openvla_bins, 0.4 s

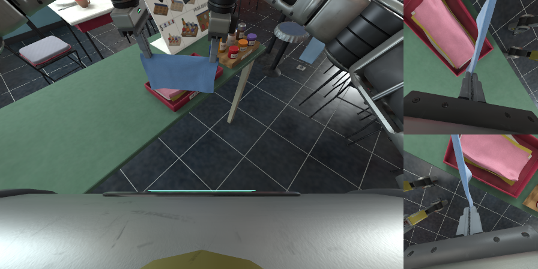R 36 -244 426, -7 47 88, 8 -88 47, 2. L -176 -265 437, 7 48 88, -8 88 -47, 2. Base. Head 0 62. Camera 461, 0 -47 -88

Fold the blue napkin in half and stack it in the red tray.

128 128 128 128 128 128 8 127 128 128 128 128 127 8 215 137 167 128 128
